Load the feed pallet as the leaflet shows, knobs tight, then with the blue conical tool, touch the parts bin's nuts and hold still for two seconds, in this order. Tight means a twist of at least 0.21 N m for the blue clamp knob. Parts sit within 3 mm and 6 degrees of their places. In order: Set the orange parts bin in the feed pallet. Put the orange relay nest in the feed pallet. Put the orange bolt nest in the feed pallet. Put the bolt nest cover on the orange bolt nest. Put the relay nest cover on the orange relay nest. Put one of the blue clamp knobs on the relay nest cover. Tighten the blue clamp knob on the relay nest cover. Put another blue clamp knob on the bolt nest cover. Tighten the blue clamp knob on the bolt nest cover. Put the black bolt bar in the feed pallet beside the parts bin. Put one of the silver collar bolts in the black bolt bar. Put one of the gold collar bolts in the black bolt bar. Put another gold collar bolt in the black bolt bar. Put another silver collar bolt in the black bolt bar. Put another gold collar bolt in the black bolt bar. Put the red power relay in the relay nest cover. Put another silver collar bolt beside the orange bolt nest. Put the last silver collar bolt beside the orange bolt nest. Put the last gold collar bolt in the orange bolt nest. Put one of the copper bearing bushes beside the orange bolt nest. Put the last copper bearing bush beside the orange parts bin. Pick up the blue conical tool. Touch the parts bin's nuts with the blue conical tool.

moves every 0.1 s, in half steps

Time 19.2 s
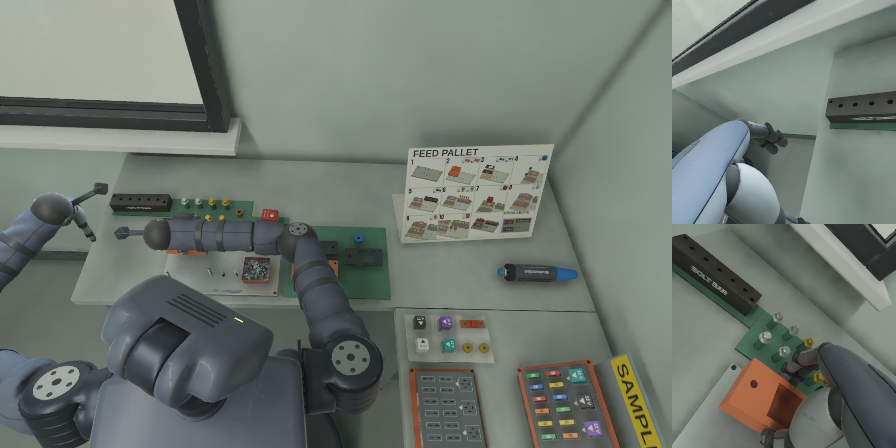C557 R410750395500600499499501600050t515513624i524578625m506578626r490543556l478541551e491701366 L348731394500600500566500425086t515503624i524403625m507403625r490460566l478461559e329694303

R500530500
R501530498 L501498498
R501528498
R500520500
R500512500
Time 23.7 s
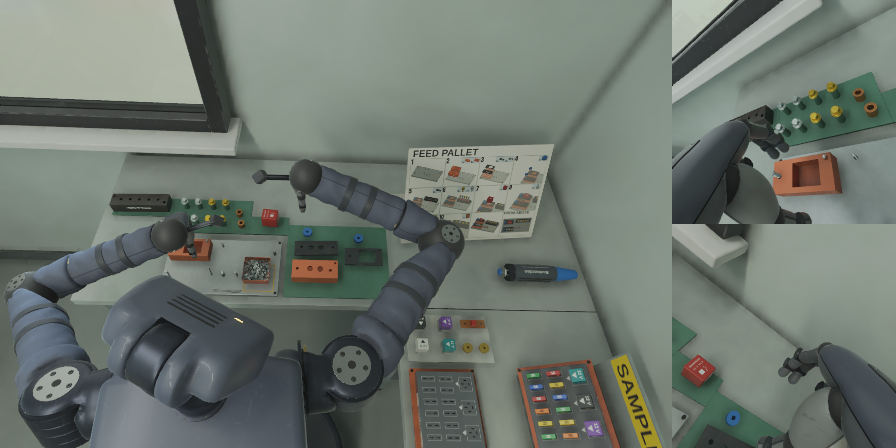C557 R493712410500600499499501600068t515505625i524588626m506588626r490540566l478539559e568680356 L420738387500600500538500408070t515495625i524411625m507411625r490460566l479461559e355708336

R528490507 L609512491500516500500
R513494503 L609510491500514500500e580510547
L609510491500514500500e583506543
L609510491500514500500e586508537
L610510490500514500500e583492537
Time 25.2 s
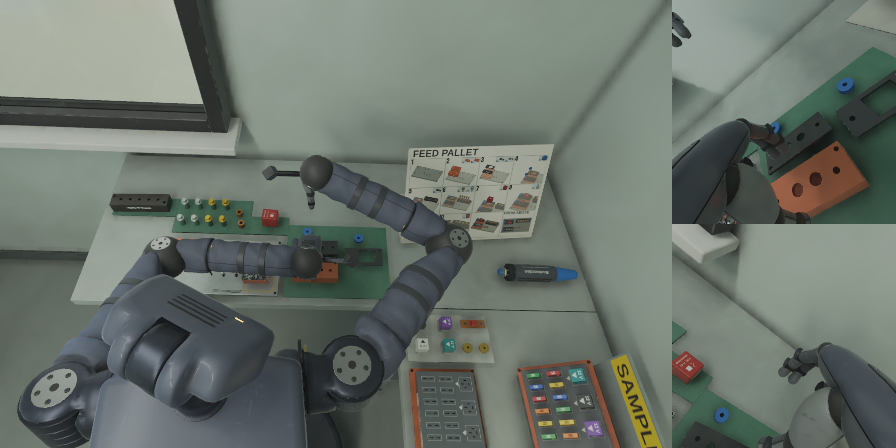C557 R497711411500600499499501600068t515505625i524588626m506588626r490540566l478539559e570680354 L500750380499600500501500400070t515495625i524411625m507411625r490460566l479461559e419703355

L503514500
hold
hold
hold
L498512499500500497500
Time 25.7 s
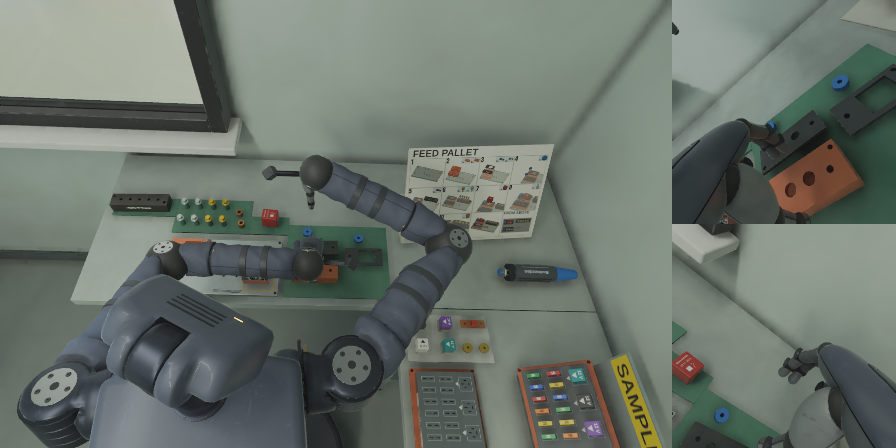C557 R497711411500600499499501600068t515505625i524588626m506588626r490540566l478539559e570680354 L501752380500600500500500400070t515495625i524411625m507411625r490460566l479461559e419705354

L500524497
L500530497
L500528500t500498500i500504500m500504500
L500520500t500497500i500505500m500505500
L500514500i500505500m500505500
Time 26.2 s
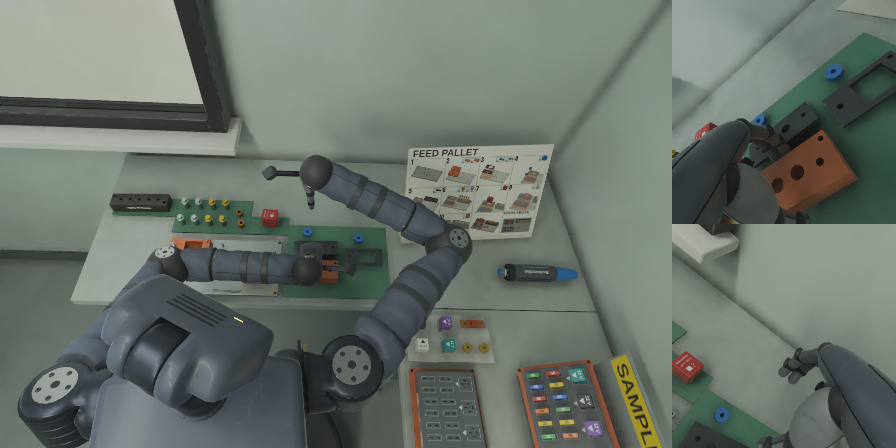C557 R497711411500600499499501600068t515505625i524588626m506588626r490540566l478539559e570680354 L501759380500600500500500400064t515493625i524415625m506415625r490460566l479461559e419709353

Lt500497500i500505500m500505500
L500502500t500497500i500505500m500505500
Lt500497500i500505500m500505500
Lt500497500i500505500m500505500
L498500499t500496500i500505500m500505500
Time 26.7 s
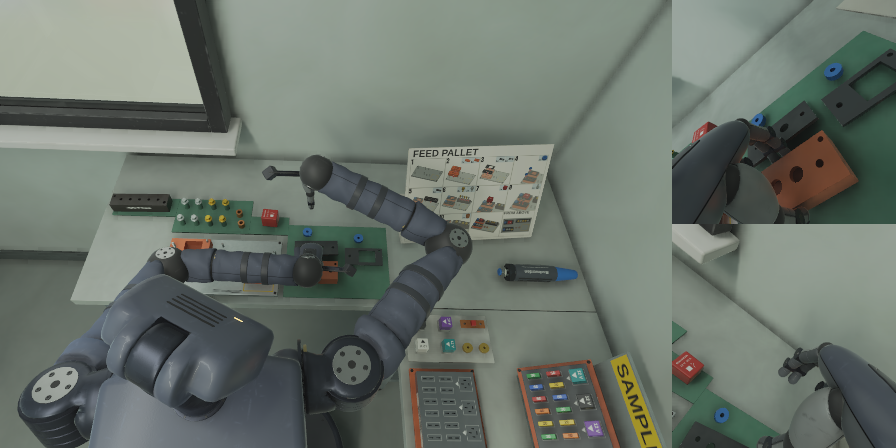C557 R497711411500600499499501600068t515505625i524588626m506588626r490540566l478539559e570680354 L501760380501600500500500400054t515490625i524421626m506421626r490460566l479461559e419710353

Lt499500500i500501500m500501500
Lt500488499i500505499m500505498r500500498l500500499
Lt501475496i499511498m499510497r500500497l500500497
L500496500t502467493i499515497m499514496r500500497l501500497
L500476500r500500497
L498450499t503467493i498518497m500517496r500500497l501499498
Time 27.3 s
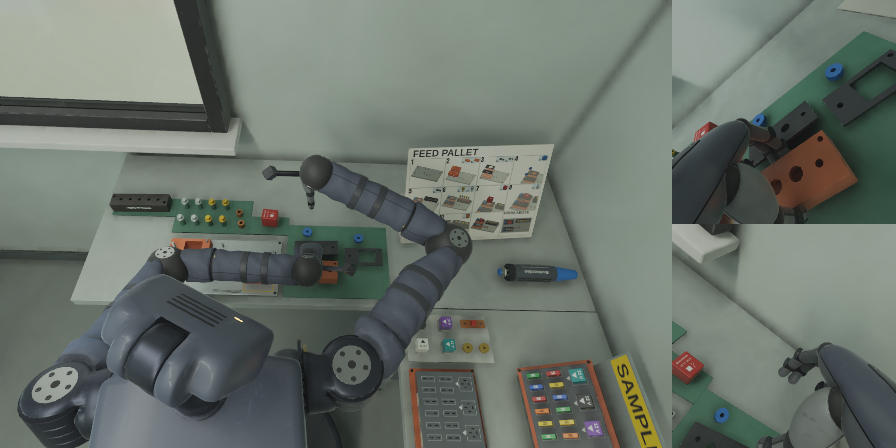C557 R497711411500600499499501600068t515505625i524588626m506588626r490540566l478539559e570680354 L501758380501600500500500400050t515488624i524423625m506422625r490460563l479461557e419709353

L486428499r500500497l500500498e489466514
L467418497r500500497l500500498e470454519
L435438492t502467492r500500497l500500498e440444521
L406466490e410462514
L392486489r500499498l500499498e395484501
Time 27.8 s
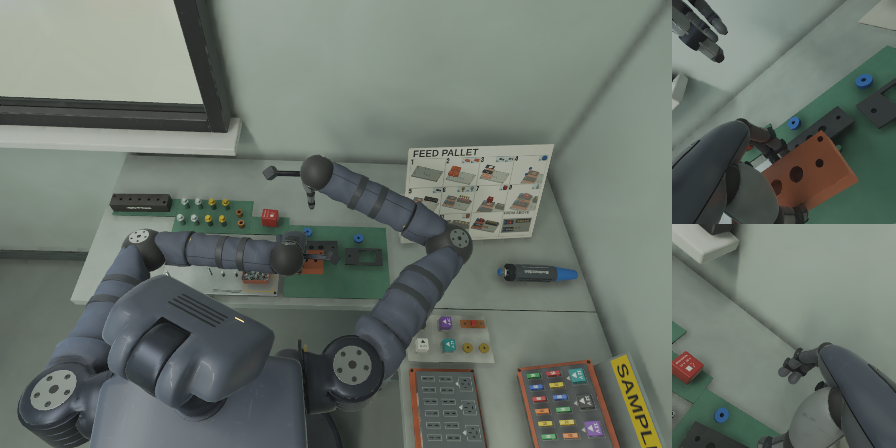C557 R498711411500600499499501600068t515505625i524588626m506588626r490540566l478539559e570680354 L487742378501600500500500400050t516488625i523423626m506423625r490460558l479460553e406698358

L389496489e391496490
L389498489e391500480
L390498487r499499499l500499499e390498472
L390500487e389494463
L389500489e389492453
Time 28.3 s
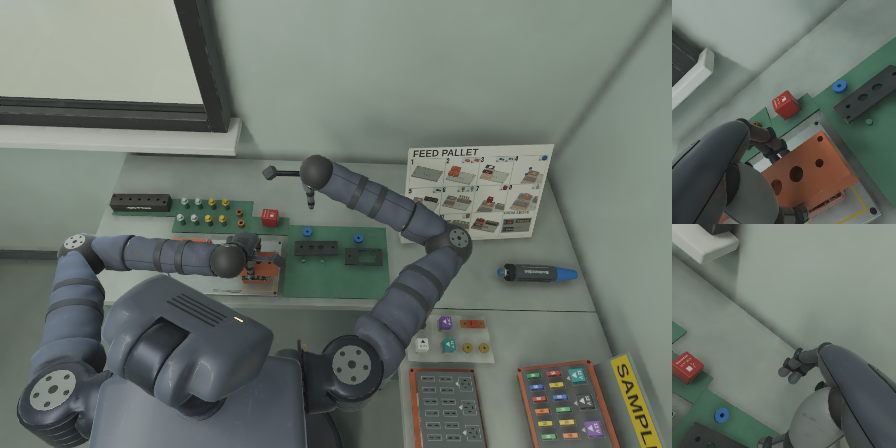C557 R497711411500600499499501600068t515505625i524588626m506588626r490540566l478539559e570680354 L457741375501600500500500400050t516488624i523423626m506423626r490459557l478459551e375697352

L389498489r500498499e392490443
L390498487
L393500487
L395500488
L405498489
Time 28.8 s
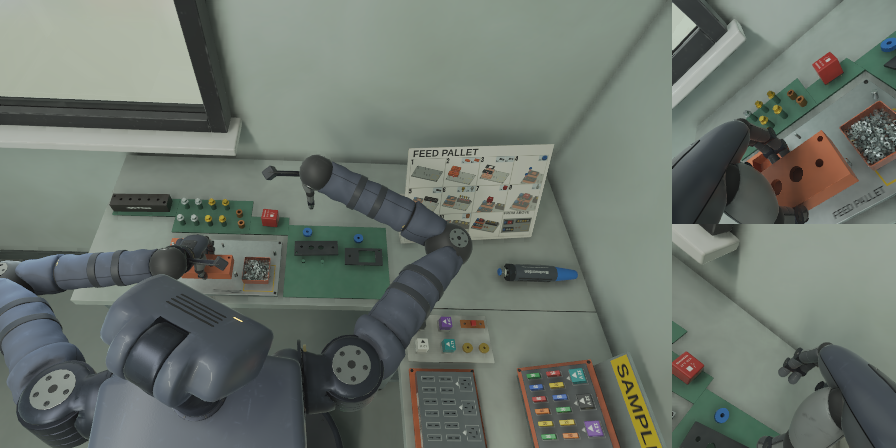C557 R497711411500600499499501600068t515505625i524588626m506588626r490540566l478539559e570680354 L426741373501600500500500400050t516488624i523423626m506423626r490457556l478459551e346695332

L421500491
L444510494
L462518496
L481514498
R500500500
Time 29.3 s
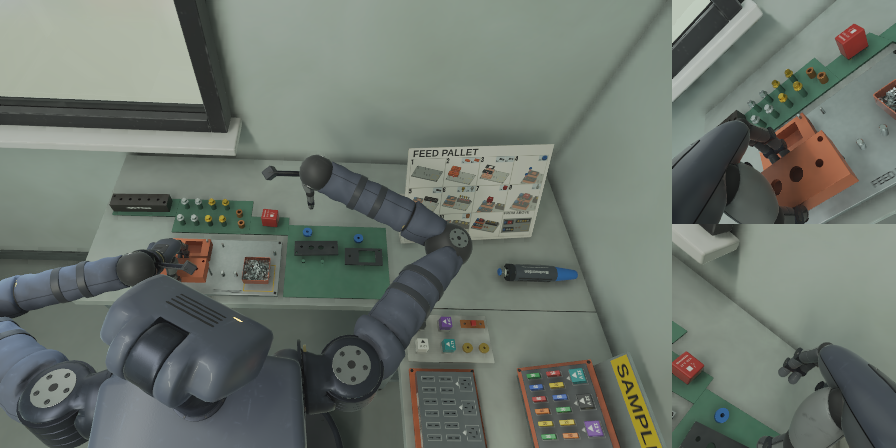C557 R497711411500600499499501600068t515505625i524588626m506588626r490540566l478539559e570680354 L412744371501600500500500400050t516488624i523423626m506423626r490457556l478459551e335693318

hold
hold
hold
L502498504502500501500
L504498508503500502500
L503500505
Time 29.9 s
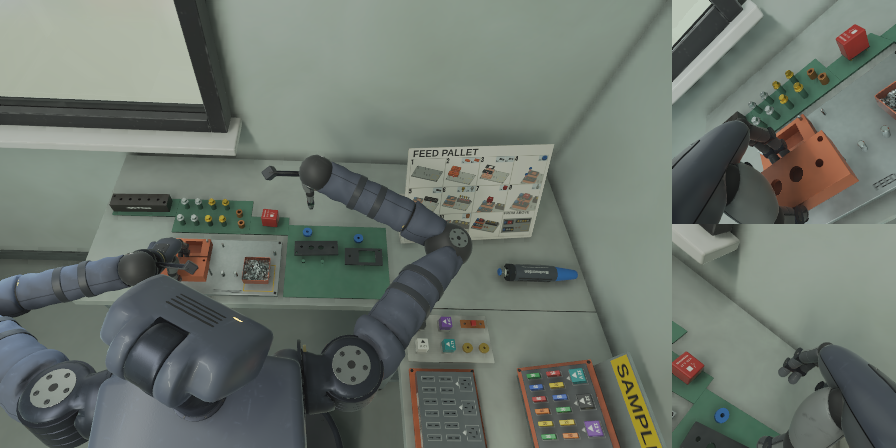C557 R497711411500600499499501600068t515505625i524588626m506588626r490540566l478539559e570680354 L413744372500600501500501400050t516488624i523423626m506423626r490457556l478459551e336694319

L502502501
L500504500
L500508500
L500510500
L500512500
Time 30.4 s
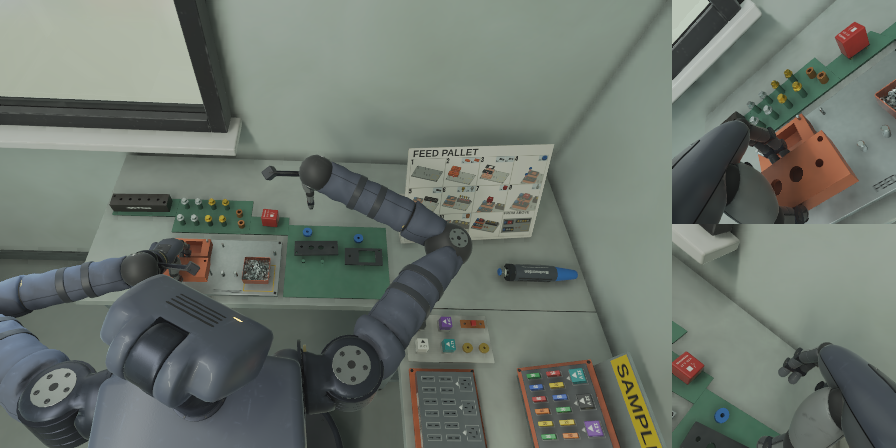C557 R497711411500600499499501600068t515505625i524588626m506588626r490540566l478539559e570680354 L413746372499600501500501400050t516488624i523423626m506423626r490457556l478459551e336695319

L500520500
L500528500
L500530497
L501532498
L501530498
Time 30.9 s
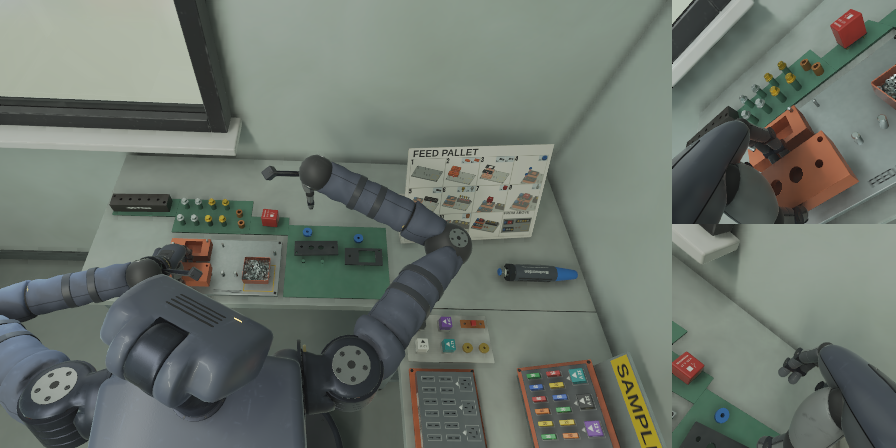C557 R497711411500600499499501600068t515505625i524588626m506588626r490540566l478539559e570680354 L413753372499600501500501400050t515488624i523423626m506423626r490457556l478459551e337698318

L500528497
L500520497
L501512498
L501506498
hold
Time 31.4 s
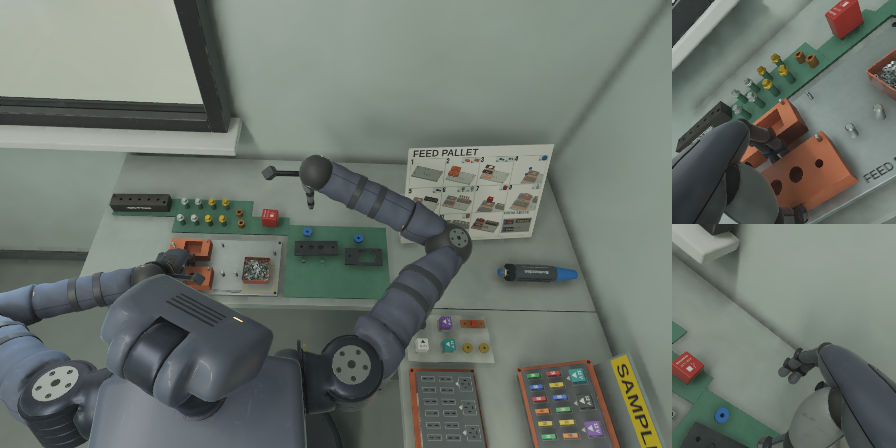C557 R497711411500600499499501600068t515505625i524588626m506588626r490540566l478539559e570680354 L413759372499600501500501400050t515488624i523423626m506423626r490457556l478459551e337701317

hold
R501512496500474500500t500499500 Lt502475496i499513498m499513496
R502526494499448502500t500504500i500498500m500497499r500500499 Lt500491499i500504499m500505499
R505530491497440500500t500501500i500499500m500499500r499500500 Lt500501500i500499500m500499500
R505528491497440500500t500505500i500498500m500497500r500500499 Lt500502500i500498500m500498500
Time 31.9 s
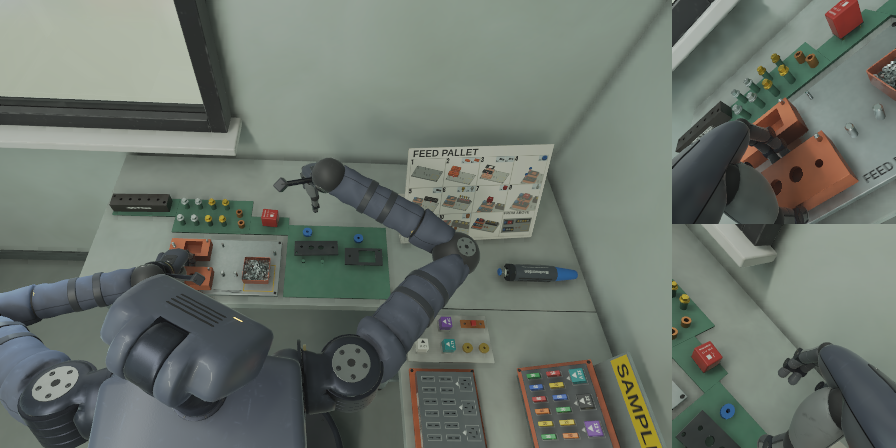C557 R498715410501600498468503595065t515507625i524587626m506587625r490540566l478539559e575683350 L413759372499600501500501400052t515489624i523422626m506422626r490457556l478459551e337701317

R503528492498440503500t500499500i500500499m500501500r500500501 Lt500503500i500497500m500497500
R502528494498440503500t500499500i500501500 L498494499t500504500i500496500m500496500
R503530492496440502500i500501500 L499470502t500507500i500491500m500491500r500502504l500500503e496480505
R503530492496440502500e502510497 L495444503t500504500r500501503l500501503e492466504
R502530494498440503500 L480426512t500501500i500496500r500502506l501502506
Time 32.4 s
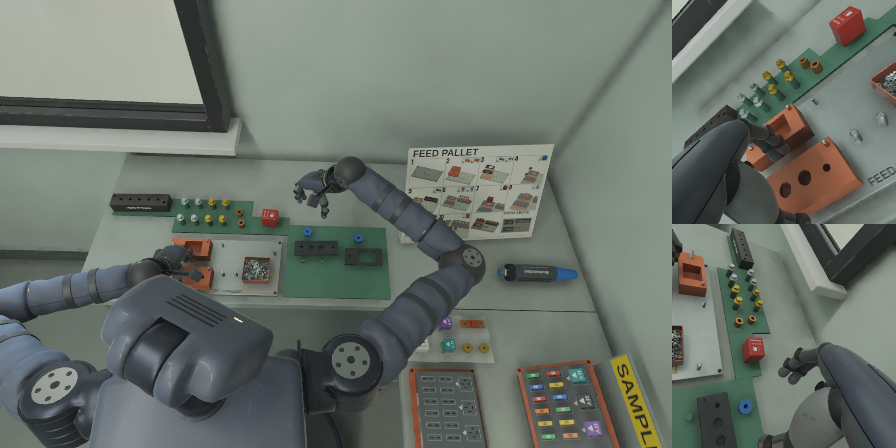C557 R498723408501600495422504562066t515507625i524588625m506587625r490540566l478539560e578687347 L412752372500600502500502400068t515496624i523412626m506413626r490458559l478459553e336697318

R503530492498440503500 L461418523r500501504l500501503
R503530492496440505500 L443420534t500499500r500500504l500500503
R502528494496440505500 L431428542r500500502l500500502
R502528494498440503500 L426434546r500500502
R502530491498438503500 L424436547r500500502
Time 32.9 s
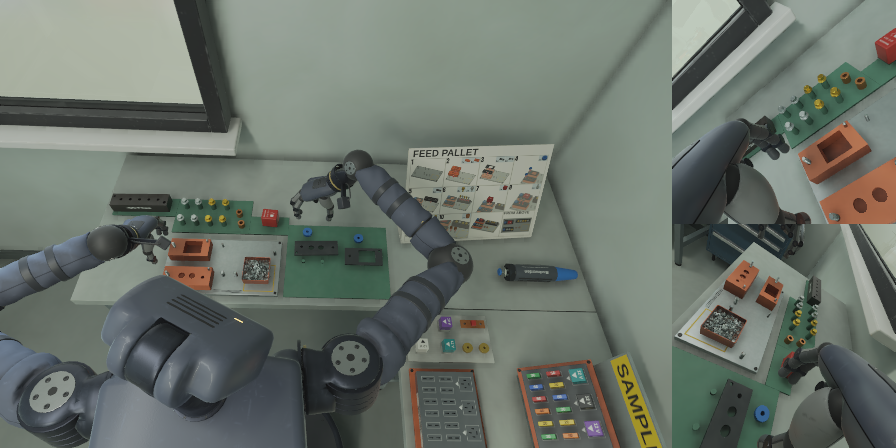C557 R499732406501600492400502509066t515506625i524588625m506587625r490540566l478539560e573693351 L397731382499600501500501400068t515495624i523412626m506411626r490459564l478460558e330686310

R502530491498440506500 L424434547r500500502l501500501
R502530494498440506500e461514527 L426436546r500501501
R502530494496440505500e454506533 L433442539
R502528494496440505500 L443450534l500501501
R503528492498440506500 L453460527
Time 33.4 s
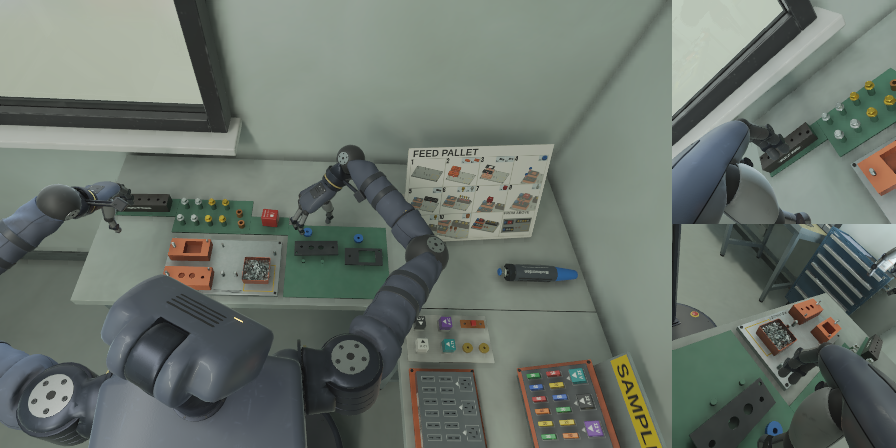C557 R500740404500599490412496453066t515506625i524588625m506587625r490540566l478539560e562696358 L378715394500600501500501400068t515495624i523412626m506411626r490460566l479461559e329681306

R503530492498440506500 L465470521
R503530492498440506500 L483484512
R501530493497440508500
R501530493497440508500e450496522
R502530491497440508500e453480524
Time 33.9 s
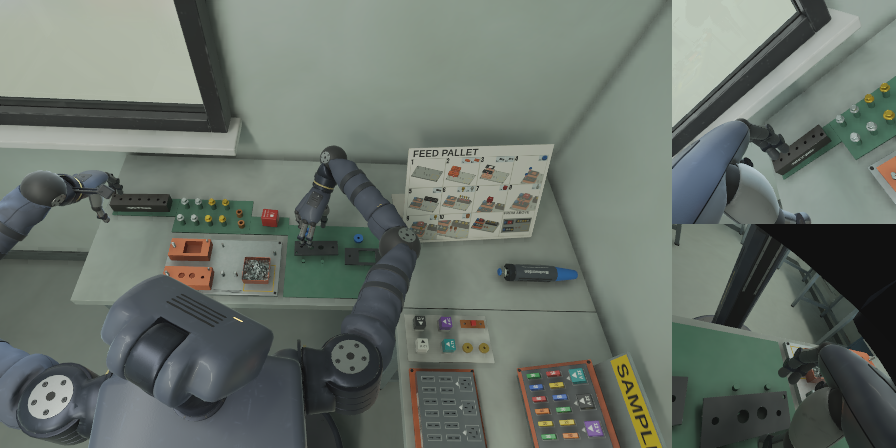C557 R500748402499599487452488413066t515506625i524588625m506587625r490540566l478539560e548699365 L373711397499600501500501400068t515495624i523412626m506411626r490460566l479461560e329680306

R502526494497440508500e455468521
R502528494498442509500e455474521 Le500494497
R502530497499450507500e463482514
R502528497498460506500e467498510
R501518498499476504500e482504504
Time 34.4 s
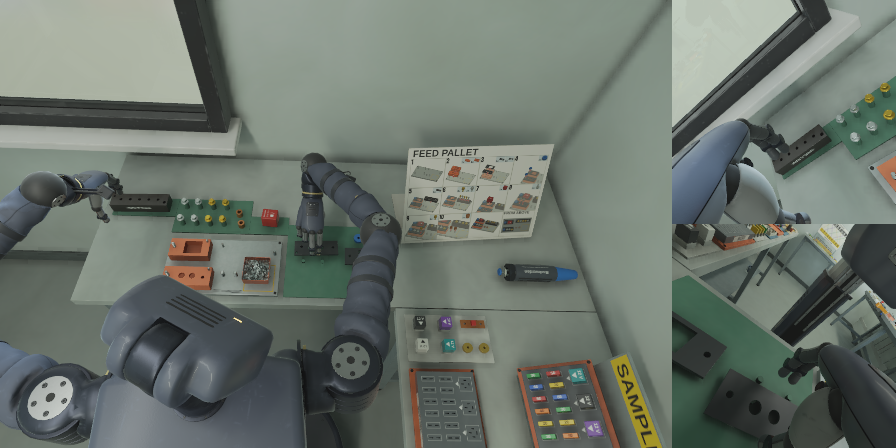C557 R501756400499599484501484401066t515506625i524588625m506587625r490540566l478539560e537694369 L373711397499600501500501400068t515495624i523412626m506411626r490460566l479461560e329679306

hold
hold
hold
R502508501497500500500 L498500499
R503518502497502500500
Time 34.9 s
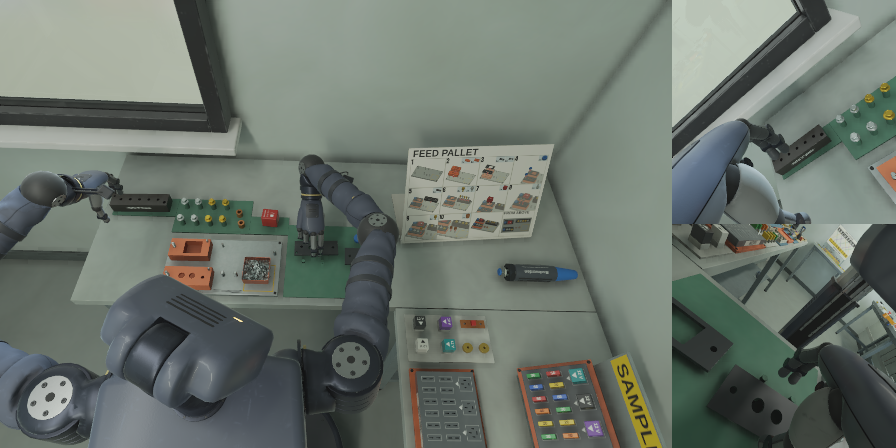C557 R501758400499599484505484401066t515506625i524588625m506587625r490540566l478539560e536694370 L373711397499600501500501400068t515495624i523412626m506411626r490460566l479461560e329679306

R502524501
R502522501t500503500i500495500m500496500
R500516500500500500500t500504500m500495500
R500510500i500495500m500495500
R500506500t500503500i500495500m500495500
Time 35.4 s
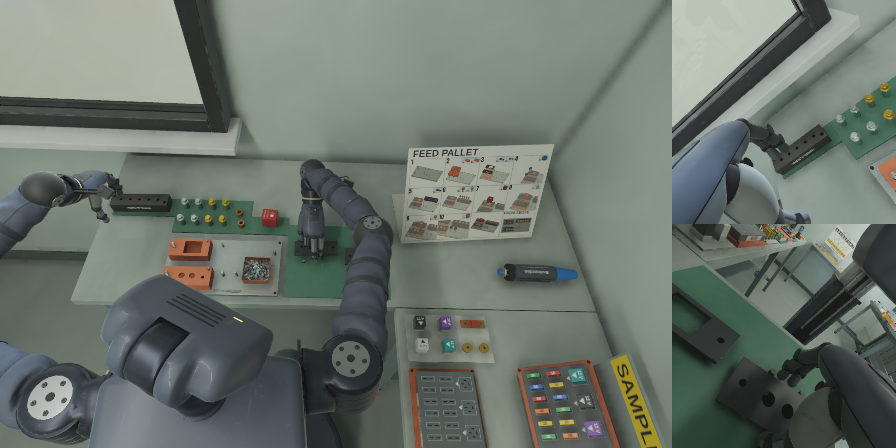C557 R501762401499599483504483401058t515509625i524583625m506583625r490540566l478539560e534697369 L373711397499600501500501400068t515495624i523412626m506411626r490460566l479461560e329679306

Rt500504500i500495500m500495500
Ri500495500m500495500
Rt500504500i500495500m500495500
Rt500505500i500495500m500495500
Rt499500500i500501500m500498500
